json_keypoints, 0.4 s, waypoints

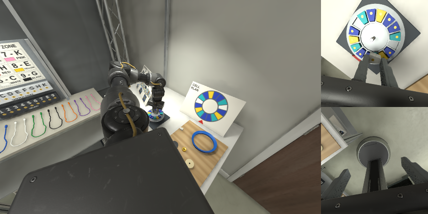R 304 -88 332, 0 0 -100, 0 -100 0, 110. L 291 673 118, -6 15 -99, 73 -67 -14, 24. Base. Head 67 41. Camera 83 78 719, 29 69 -66, 92 -39 0
{"right": {"points": [303.6, -88.1, 452.0, 303.7, -23.0, 332.1, 303.5, -153.0, 332.0]}, "left": {"points": [298.2, 655.1, 236.6, 307.1, 658.0, 115.0, 275.1, 687.7, 121.3]}, "base": [0.0, 0.0, 0.000], "head": [1.170, 0.718]}

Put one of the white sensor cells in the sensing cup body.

{"right": {"points": [303.9, -88.2, 451.9, 304.0, -23.2, 331.9, 303.9, -153.2, 331.9]}, "left": {"points": [294.4, 736.8, 223.5, 292.3, 743.3, 102.3, 278.9, 777.1, 110.0]}}
